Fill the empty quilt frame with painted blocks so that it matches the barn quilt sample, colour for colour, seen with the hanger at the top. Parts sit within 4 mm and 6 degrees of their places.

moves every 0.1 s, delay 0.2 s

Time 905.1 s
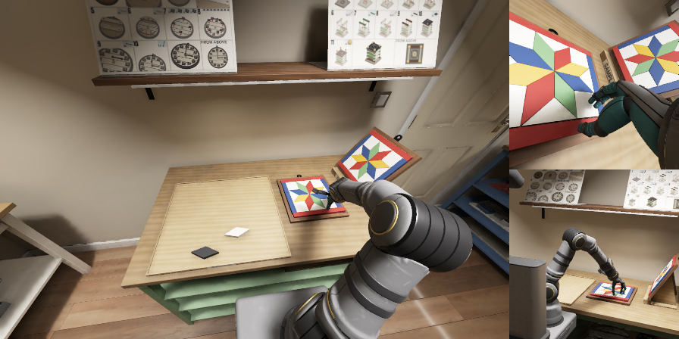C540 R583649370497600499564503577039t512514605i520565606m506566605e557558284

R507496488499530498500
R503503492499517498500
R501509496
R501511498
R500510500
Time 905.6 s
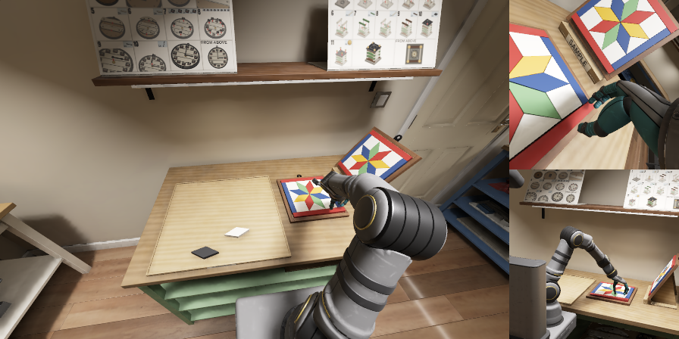C539 R589645366500600500592500540039t512514605i520565606m506566605e554555289

R500508500
R500505499
R500504499
R501502498
hold
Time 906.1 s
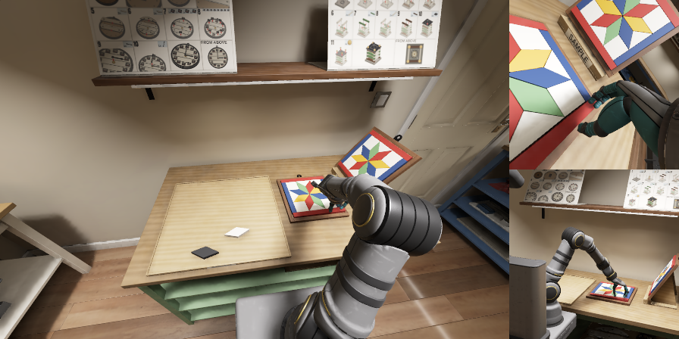C539 R589648366500600500592500539039t512514605i520565606m506566605e554556290

hold
R500499499
R500497500
R500494500
R500491500
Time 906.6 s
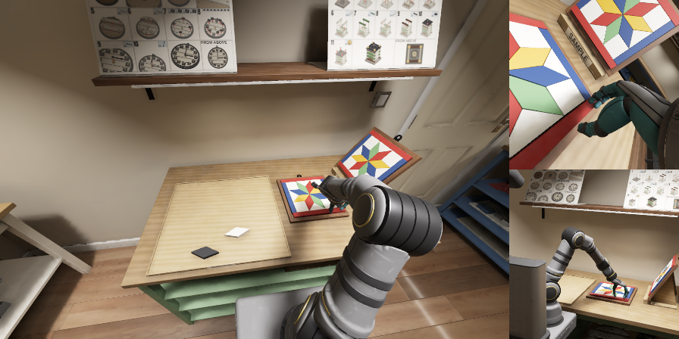C539 R589649365500600500592500539039t512514605i520565606m506566605e554556290

hold
R500495500
hold
hold
hold
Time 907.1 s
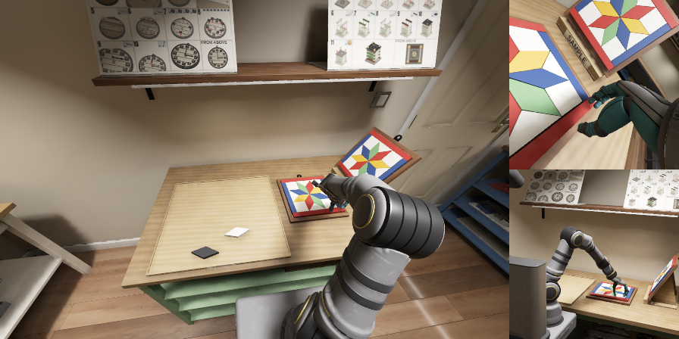C539 R589646365500600500592500539039t512514605i520565606m506566605e553555289

R500500499500505501500
R499500497500511502500
R496501494499524503500
R492502492499535505500
R485503491499545506500
R478504491500552507500e505513522
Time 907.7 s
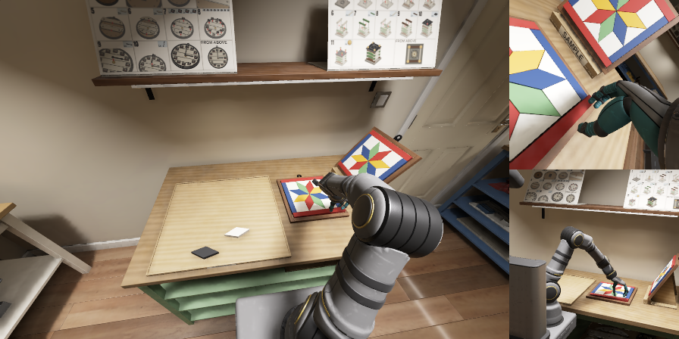C539 R588646364499600500596501530039t512514605i520565606m506566605e553556290

R470504493501555507500
R464504496502556507500
R461503500503554507500
R461503504503550506500
R468502506502540505500
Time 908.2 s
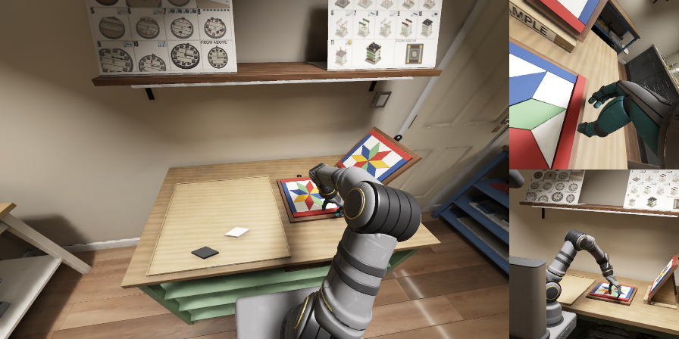C539 R580648361490599505593511464039t512514605i520565606m506566605e554560298

R476503506502529504500
R486506504
R493511502501508501500
R498511501
R500509502
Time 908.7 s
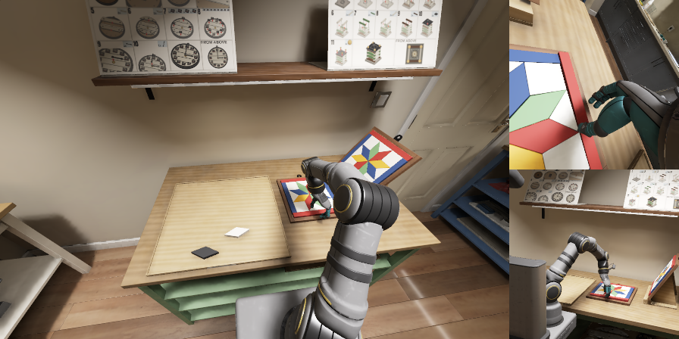C539 R567649363489598514561518423039t512514605i520565606m506566605e554565305

R500505504
R500502506
R499500507
R499500506
hold
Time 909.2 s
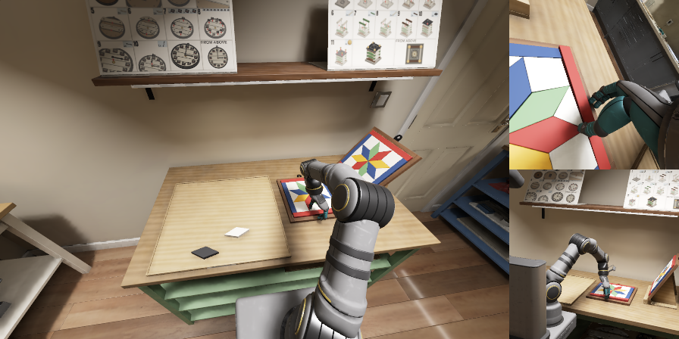C539 R567652364489598515559518422039t512514605i520565606m506566605e554567307

hold
R501500500
R501499498i499499499
R501496498e503498497
R501494498
R500494498
